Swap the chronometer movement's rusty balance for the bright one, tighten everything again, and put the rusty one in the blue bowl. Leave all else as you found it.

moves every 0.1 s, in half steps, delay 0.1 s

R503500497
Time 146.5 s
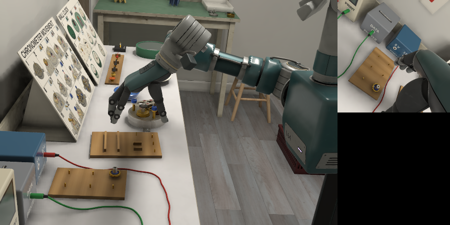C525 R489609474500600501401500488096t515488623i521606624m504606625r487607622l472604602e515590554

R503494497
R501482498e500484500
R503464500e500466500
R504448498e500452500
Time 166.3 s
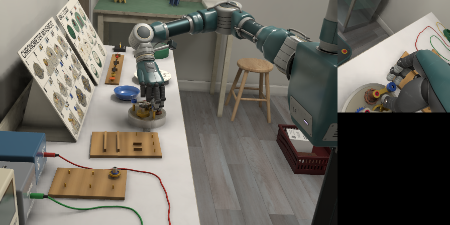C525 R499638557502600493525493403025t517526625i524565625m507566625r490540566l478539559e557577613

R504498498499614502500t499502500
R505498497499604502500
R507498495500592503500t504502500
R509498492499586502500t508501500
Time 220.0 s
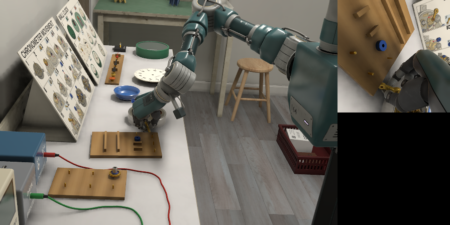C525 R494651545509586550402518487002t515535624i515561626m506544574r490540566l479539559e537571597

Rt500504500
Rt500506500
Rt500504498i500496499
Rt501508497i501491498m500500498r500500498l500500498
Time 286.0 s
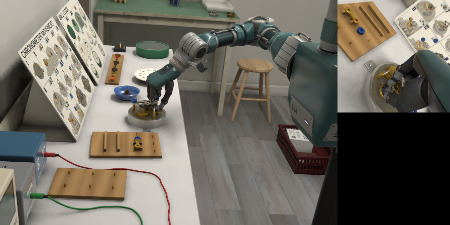C525 R501642562493600504409495459002t514533624i518556626m506545563r490543556l478542550e589589623

Rt501503499i499500499m500499507r500498506l501499503
Rt501497500i498507499r500497506l501498507
Rt500496500i498508499r500499507l501499505
Rt500496500i498508500m500500502
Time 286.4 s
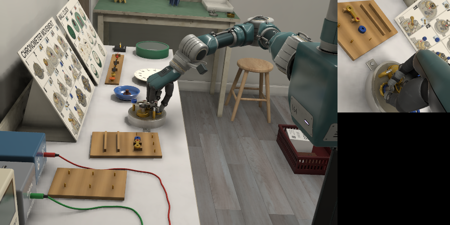C525 R501643562493600504409495459003t515533624i517558625m506544569r490540561l479540554e589589623

R501500498i499503500m500500502r500501503l500500502
Rm500500502r500500502
Rm500500502r500500501l500500502
Rm500500502
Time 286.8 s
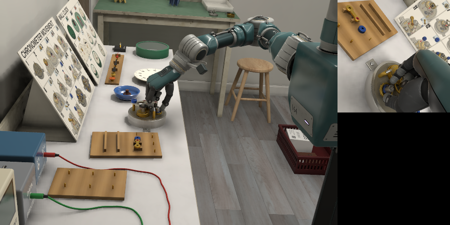C525 R501643562493600504409495459010t515529624i515564625m506544572r490540566l479540558e589589623

Rm500500502l500499501
hold
Rt500501500
hold
R503488497
R503472497
R500456494500502500500
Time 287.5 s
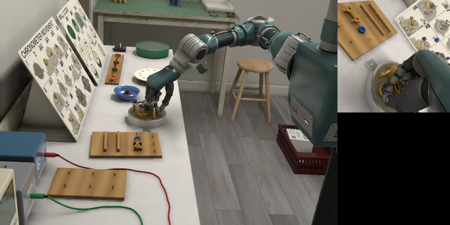C525 R501641562493600504409495459009t515530624i515564625m506543574r490540566l478539560e589589623

R499450489500504500500
R492456467498508499500
R483472435497516500500
R474488408497520500500e402448479
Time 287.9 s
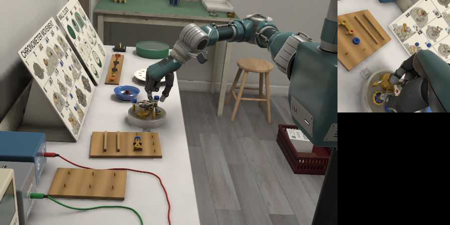C525 R500633558493600503407495462009t515530624i515564625m506543574r490540566l478539560e586588623

R471498396497520500500e384434463
R471498396497520500500t500501500
R473500397497520500500t501506499i501495499m500500499r500500499l501500499
R474502396494520500500t500501500i500499500m500500501r499500500l501500500
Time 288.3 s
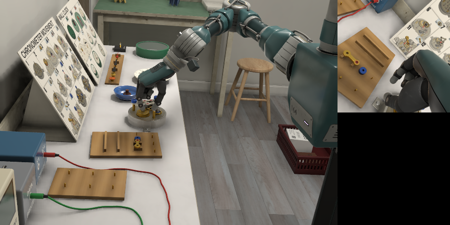C525 R493632538494600503403495476008t515531624i515564625m506543574r490540566l478539560e563575616

R474506396494520500500t501505499i501495499m500500499r500500499l500500499
R479520411496522502500t500497501i500502501m500500501r500500501l500500501
R486542437497520500500e427500434
R495554466497514500500i499503501e454514458
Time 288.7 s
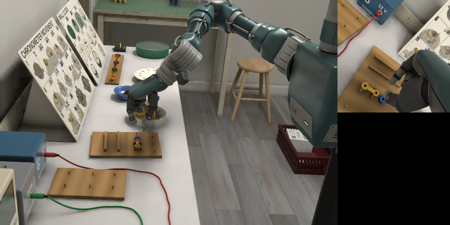C525 R488635519494600501401494491005t515533624i516562625m507543574r490540566l479539559e541568600

R499550489e477520480
R503534497499502502500t500499500
R503514500
hold
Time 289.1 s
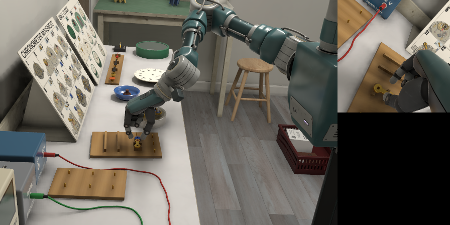C525 R487644517494600500400494495008t515530624i515564625m507543574r490540567l479539560e535571594

hold
R501512498500496500500
R498526499500492500500
R500530500500492500500
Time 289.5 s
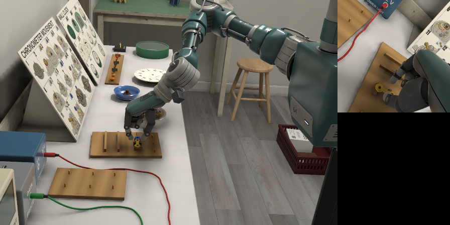C525 R487645517494600500400494494009t515530624i515564625m507543574r490540567l479539560e534571594

R500522500
R501510498
hold
hold
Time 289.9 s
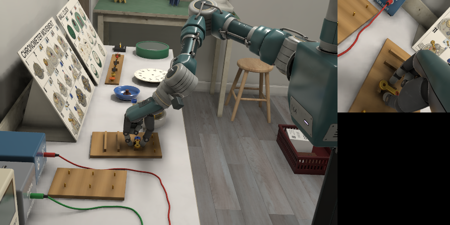C525 R487650517494600500401494491009t515530624i515564625m507543574r490540567l479539560e534574595

Rt500503500i500497500
Rt500505500i501495500
Rt500505500i501495500
Rt500505500i501495500
Rt500505500i500495500
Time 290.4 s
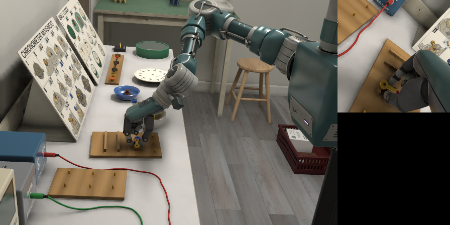C525 R487649517494600500401494491002t515534625i516559626m507543574r490540567l479539560e534574595

Rt500505500i500495500
Rt500502499i500497499r500500499
Rt500507497i501492497m500500498r500500498l500500498
Rt501513495i502487495m500500497r500500497l501500497
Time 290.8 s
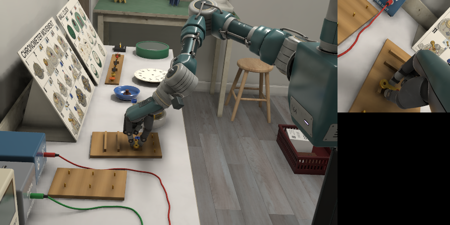C525 R487649517494600500401494491000t515537625i516557626m507543574r490540566l479539560e534574595

Rt501515495i502486495m500500497r500500497
Ri503486494m500500497r500500497l501501497
Rt502514495m500500497r500500497
Rm500500497r500500497l500500498
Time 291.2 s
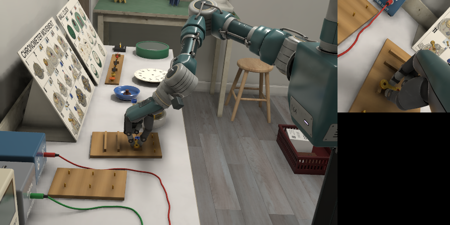C525 R487649517494600500401494491000t515538624i516555626m507544571r490540563l479539557e534574595

Rm500500497r500500497l500500498
hold
Rm500500497r500501497l500501498
R501494498
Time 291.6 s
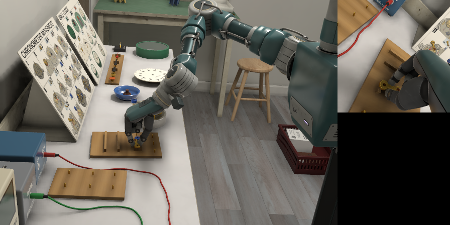C525 R487649517494600500401494491000t515538624i518555625m507544567r490540559l479540554e534574595

R501484498t503514495m500500497l500501498
R503472500500502500500m500501498r500501499
R504464498500506500500
R504450501500512500500e505470497
